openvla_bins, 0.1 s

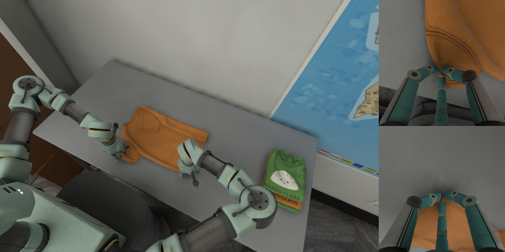R -7 209 900, -4 51 86, -98 -20 7, 9, tips 0 -10 146, 11 6 147, -13 8 146. L -330 132 937, 2 51 86, 86 -44 24, 8, tips 0 10 147, 11 -7 147, -11 -7 147. Base. Camera 888, 3 -53 -85

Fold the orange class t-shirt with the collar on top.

128 128 128 128 128 128 0 128 129 128 127 127 128 128 128 128 128 128 128 128 128 128 0 128 128 128 128 128 128 129 128 128 128 128 128
